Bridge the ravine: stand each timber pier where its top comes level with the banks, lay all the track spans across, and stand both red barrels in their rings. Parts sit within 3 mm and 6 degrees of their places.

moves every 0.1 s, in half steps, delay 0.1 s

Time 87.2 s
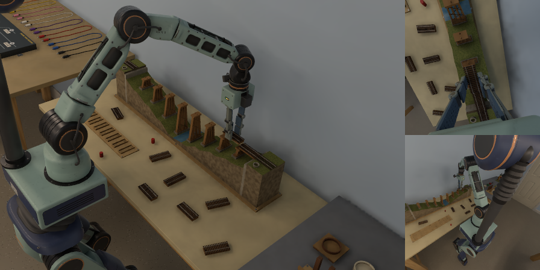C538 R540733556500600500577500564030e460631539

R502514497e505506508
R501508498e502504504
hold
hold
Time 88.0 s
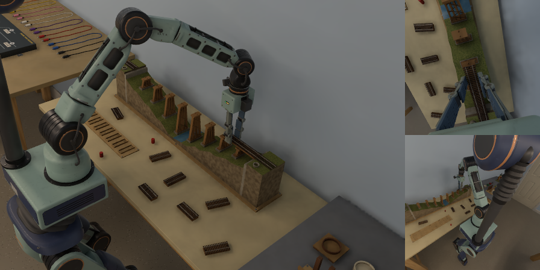C538 R541736555500600500577500564036e461632540

hold
hold
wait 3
R500478500
R496460495
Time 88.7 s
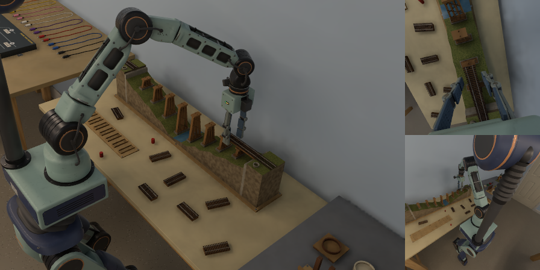C538 R541736555500600500577500564052e461632540

R479460473
R462476448
R445492426
R435508415
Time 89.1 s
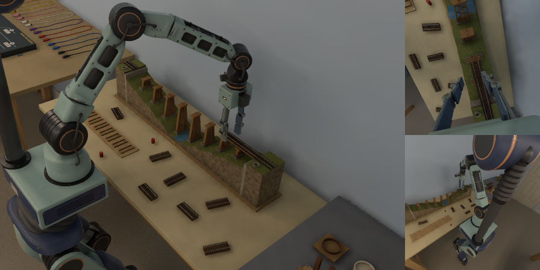C538 R536729550500600500577500564052e456627536

R433520414
R437526419
R439532420
R441534424e474484477
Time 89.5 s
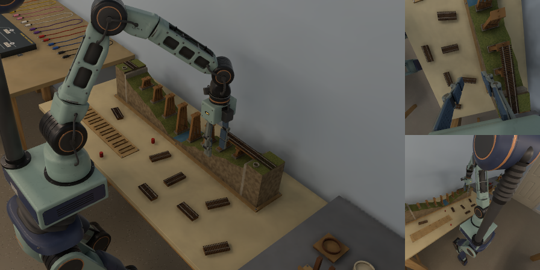C538 R522732532501600501577499564052e446619525

R443542425
R447550430
R451566434
R458576446
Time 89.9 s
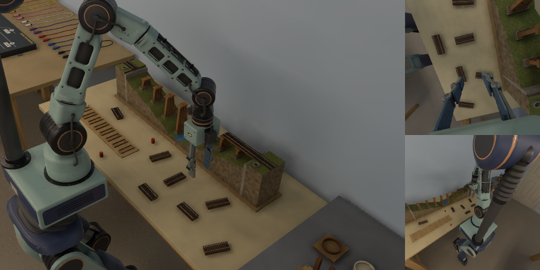C538 R510741516500600501577499564052e442616520

R469584462
R481586474
R491574485
R494554494
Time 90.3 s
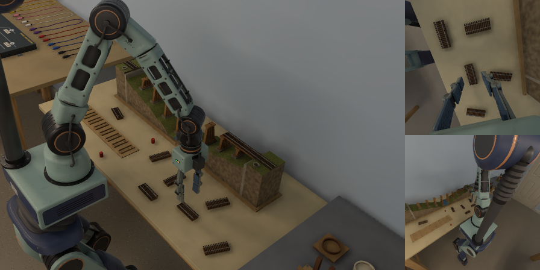C538 R503759506500600500577500564052e451620519

R498526499
hold
hold
hold
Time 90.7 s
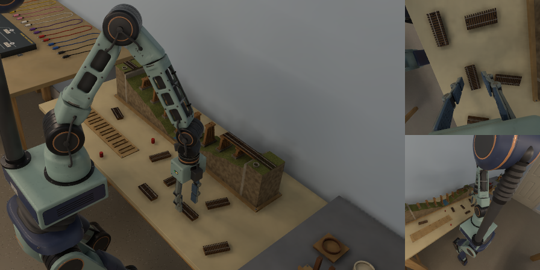C538 R502766506500600500577500564052e457623520

R505506496
R507512493
R504522493
R501526498
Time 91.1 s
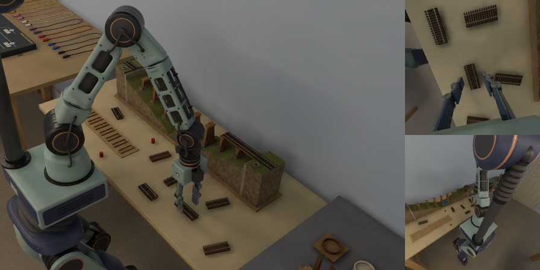C538 R503768505500600500577500564052e458624519

R502522501
R500512500
R500506500
hold
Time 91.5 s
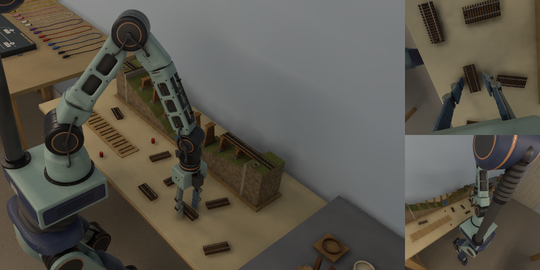C538 R503772504500600500577500564052e462626519

hold
R500498500500500500460
R500498500500500500460
R500500500500500500460
R500500500500500500460
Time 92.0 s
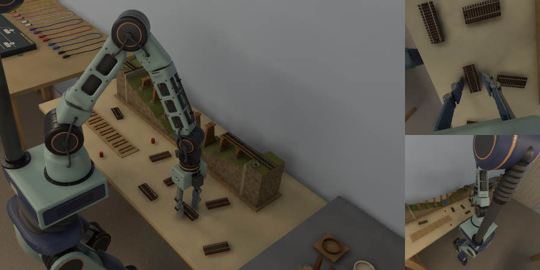C538 R503772504500600500577500564046e462626519

R500500500500500500465
hold
hold
hold
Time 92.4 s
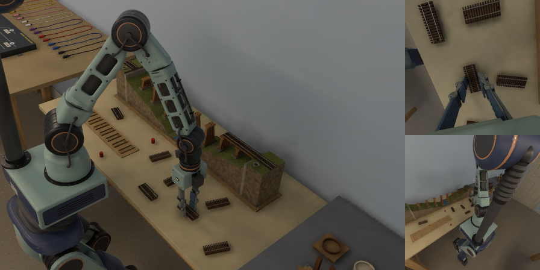C538 R503772504500600500577500564030e462626519

hold
hold
R500476500
R501450506e459478512
R507430530
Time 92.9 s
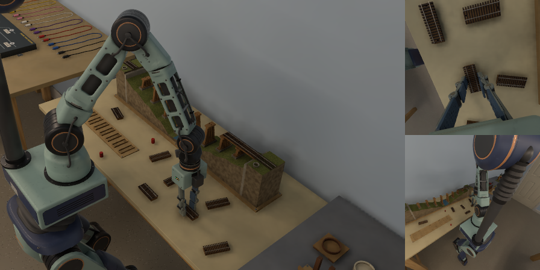C538 R503771504500600500577500564030e461625519

R516428557
R521428579
R522434594
R521442595
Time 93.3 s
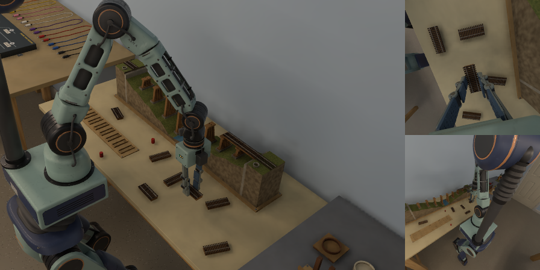C538 R506755515500600500577500564030e448619523

R519446594
R522446594
R524446595
R526448591
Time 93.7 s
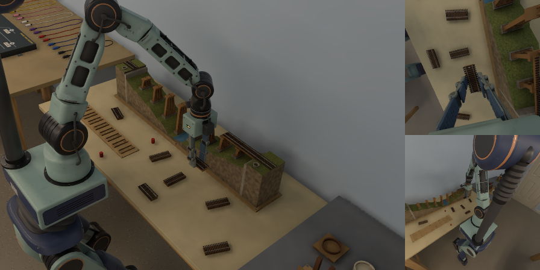C538 R511743536500600500577500564030e443618528

R529448591
R533452587
R541456586e517522541
R548466582
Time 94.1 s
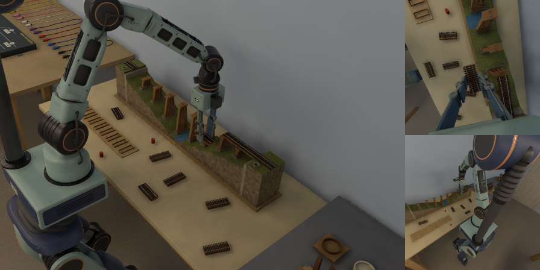C538 R517732555500600499577500564030e443620533

R549484568
R538508545
R521524523
R509520508
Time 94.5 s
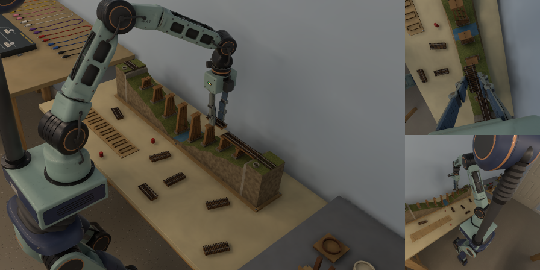C538 R527728569499600499577501564030e450627542

hold
hold
hold
hold
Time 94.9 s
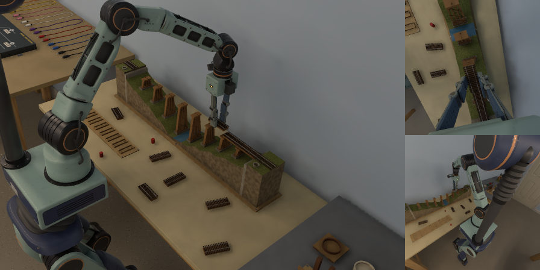C538 R528730570500600500577500564030e451628543

hold
R498508499
R497514501
R497520501
R500520500
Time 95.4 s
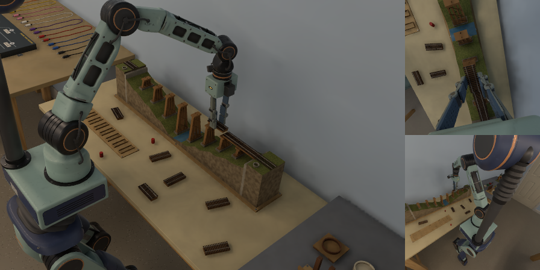C538 R527732570500600500577500564030e451628543

R502518497
R502514497
hold
hold
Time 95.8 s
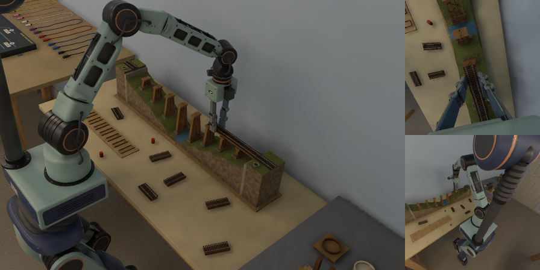C538 R528736570500600500577500564030e452629544

R502502501500500500522
hold
R500502500
hold
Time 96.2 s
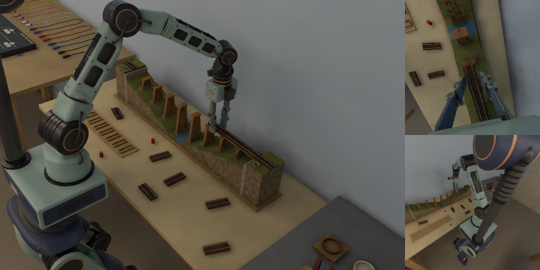C538 R528736570500600500577500564046e453629544

hold
hold
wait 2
R500478500
R498458496500502500500
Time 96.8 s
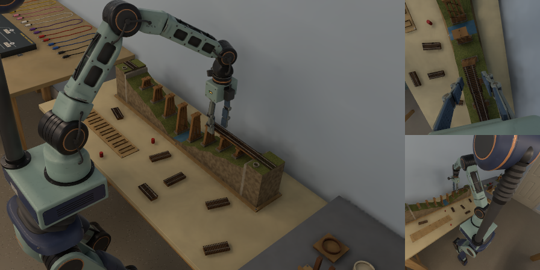C538 R528735570500600500577500564052e453629544

R483458471500510500500
R469472441500520500500
R467490409500534500500e464466463
R476504391500544500500
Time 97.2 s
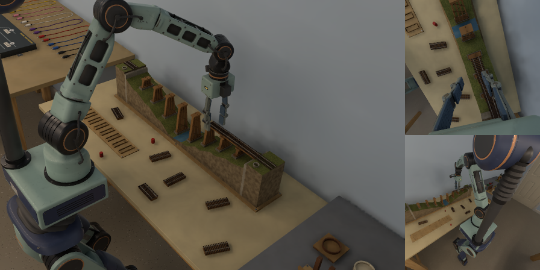C538 R523728561501600500583499556052e447624539

R485516387499552502500
R492522387499558502500
R498524393499560502500
R502524398500560500500
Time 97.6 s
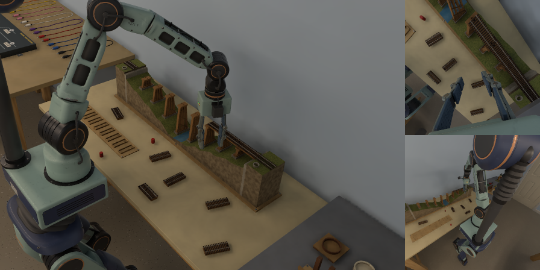C538 R520732537500600500598500518052e444619531

R506524400500562500500
R507524401498562499500
R508524399497564501500e528514501
R507522401499562502500e534518502
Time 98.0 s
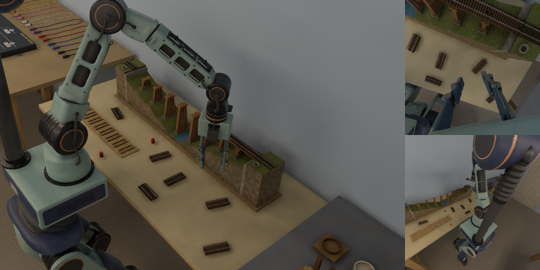C538 R521737515500600500596500472052e447620528

R510522400500562500500
R510524400498562499500
R508528399498560499500
R508534399498558499500
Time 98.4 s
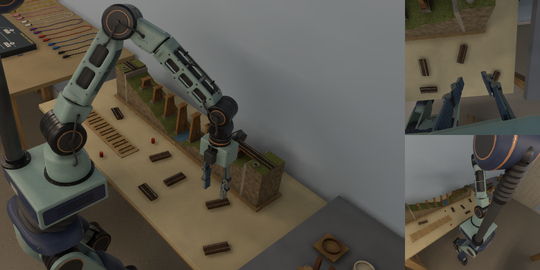C538 R523742494500600500572500431052e456624527

R507544401500556500500
R506554407500552500500
R504568425498544499500e564548481
R501578444498534499500e559550485
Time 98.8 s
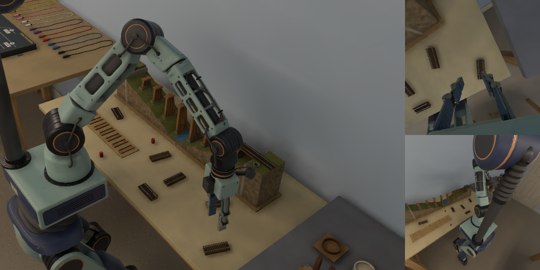C538 R525752473499600501539501408052e469632522

R499574467498520499500e546542486
R500554486
R499526497
hold
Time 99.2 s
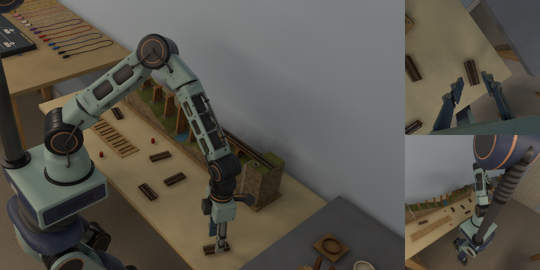C538 R525766467500600500527500404052e479641518

R500500500
hold
R502500501
R506506501
R511512502
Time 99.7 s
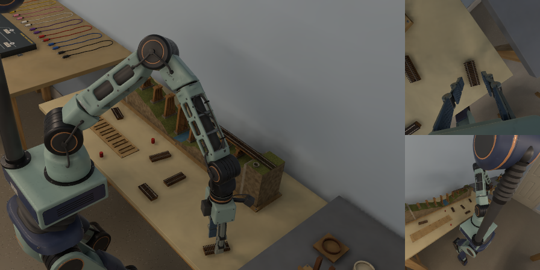C538 R525766467500600500527500404052e480641518

R509522501
R504526500
R500522500
R500514500
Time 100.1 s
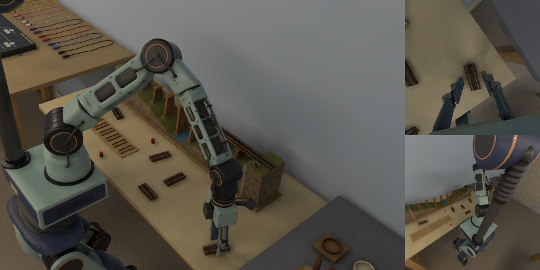C538 R526771467500600500527500404052e482644518

hold
hold
R500500500500500500460
R500500500500500500460
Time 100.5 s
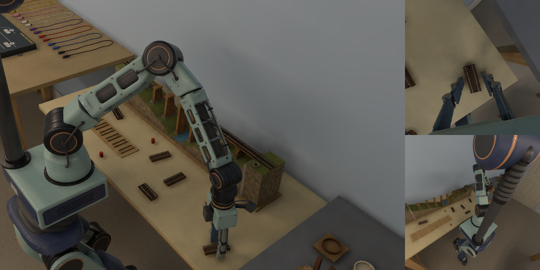C538 R526772467500600500527500404052e483645517

R500500500500500500460
R500500500500500500460
R500500500500500500468
hold
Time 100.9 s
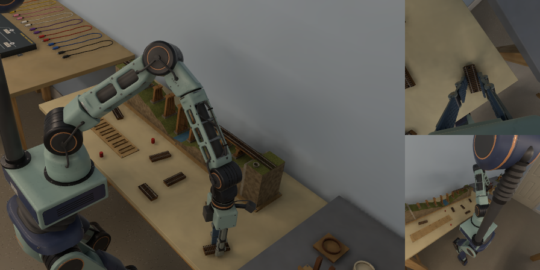C538 R526772467500600500527500404031e483645517

hold
hold
R500476500
R500450504500502500500
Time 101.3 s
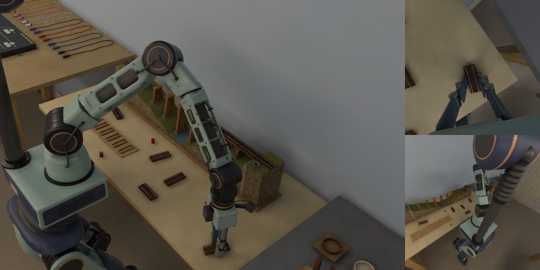C538 R526772467500600500527500404030e483645517

R496430526500506500500
R494424551500512500500e453462546
R493432576499518502500
R492442596499522502500
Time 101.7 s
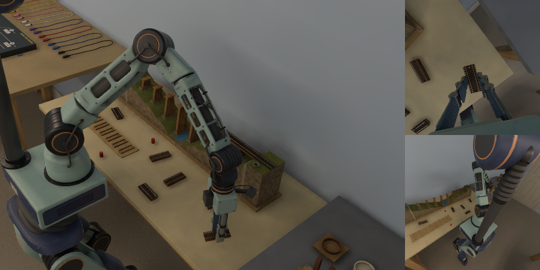C538 R526759472501600500522500403030e475637523

R489454601502526501500
R490462600502528501500
R490468600502530501500
R492470603500532500500e449492556
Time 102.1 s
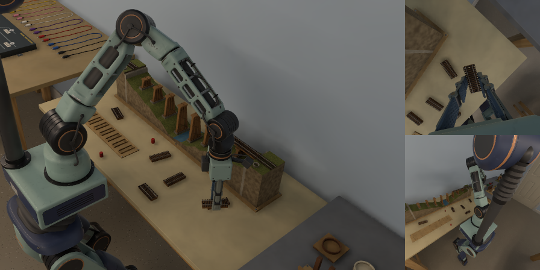C538 R524748493500600500504500400030e462631535

R491470602500532500500e449496556
R490470604502534501500e451498549
R489470601503534499500e452500543
R490470600503534499500
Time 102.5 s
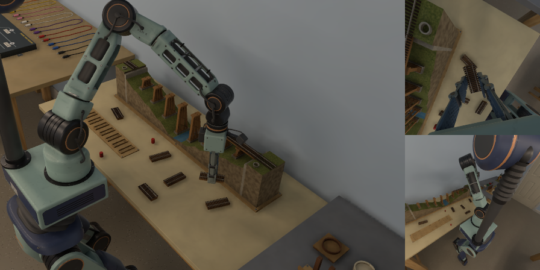C538 R522742516500600499479499402030e451630547

R490470604502536501500
R491472602500534500500
R490470604500534500500
R489470601502532501500
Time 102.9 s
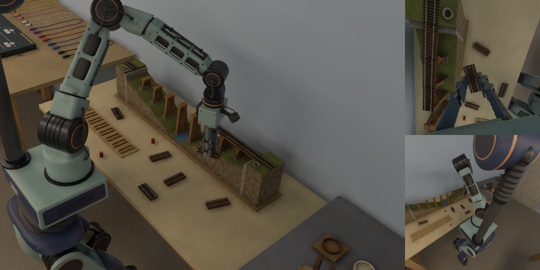C538 R520735538500600500455500411030e440631556

R490472600502530501500e469518539
R491472602503530499500e470522540
R489474606501528498500
R490480604500526500500
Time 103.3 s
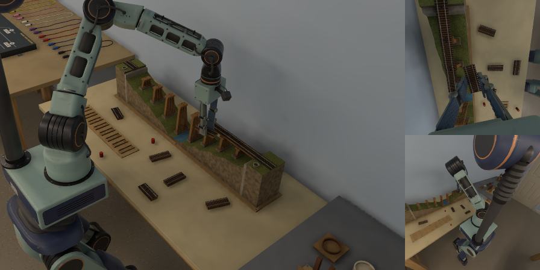C538 R517729560500600500435500424030e433634564

R490490600502520501500
R492504589502514501500
R494520562503508499500
R496532533
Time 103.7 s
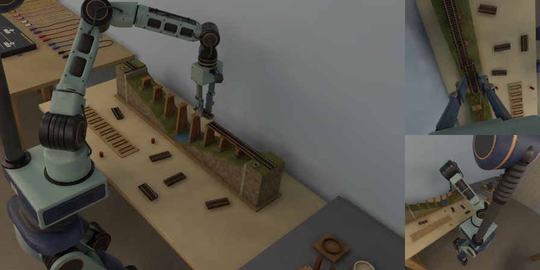C538 R515726581500600499424499435030e430640571

R500522512
hold
R500500500500500500500
hold
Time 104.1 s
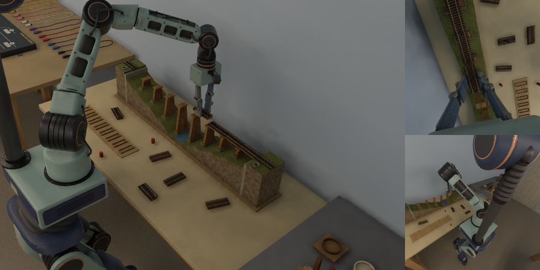C538 R515730586500600500423500436030e430642573

hold
R502504497
R504508493500502500500
R503516495e502510508
R501520498
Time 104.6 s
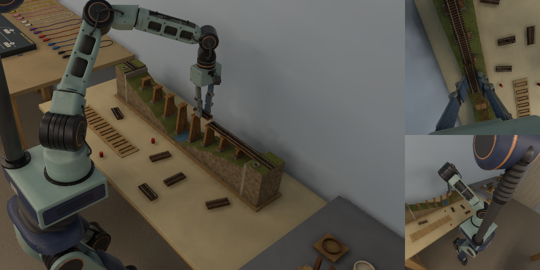C538 R515731585500600500423500436030e430642573

R501522498
R502518497
R502510497
hold
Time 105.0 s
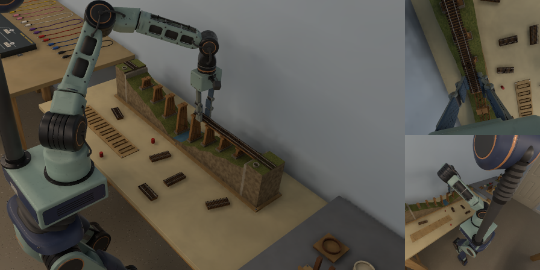C538 R516736584500600500423500436030e431644575

hold
hold
R499502502500500500522
hold
hold
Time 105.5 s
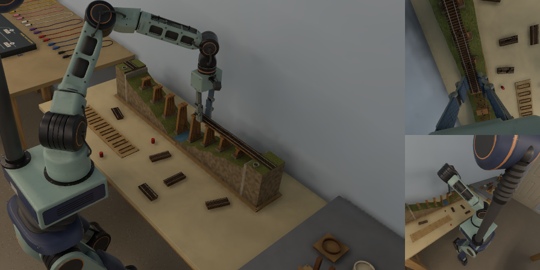C538 R516736584500600500423500437031e431644575

hold
hold
hold
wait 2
R500478500
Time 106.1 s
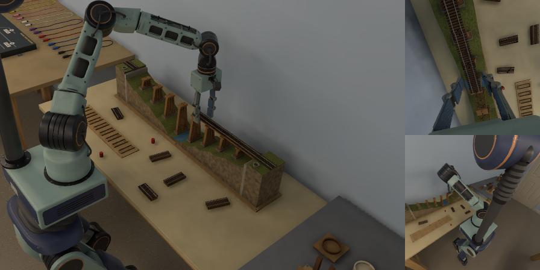C538 R516736584500600500423500437052e431644575

R501458494500498500500
R507456466500490500500
R512466435500482500500
R519482408500472500500e516472467
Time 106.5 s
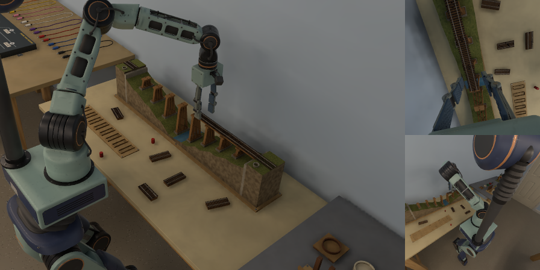C538 R517728580500600500426500432052e431641572

R521496393500464500500
R522508389497460501500
R521514393497456501500
R521516398498452499500
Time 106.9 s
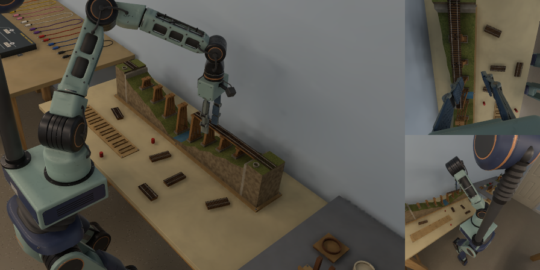C538 R521728557500600500447500415052e435634563

R519518397500452500500
R517524400499452502500e540490461
R519532406497450501500e543498465
R517544412498452499500e546502467
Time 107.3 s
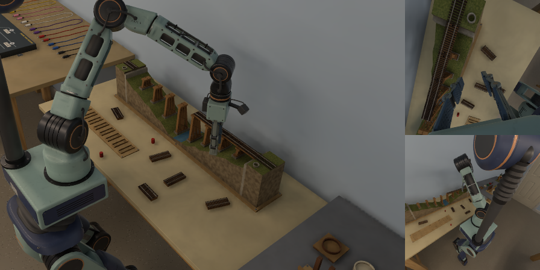C538 R525733535499600501481500402052e444630553

R516556418500454500500
R514572431500456500500
R512584446498460499500
R507592462498466499500
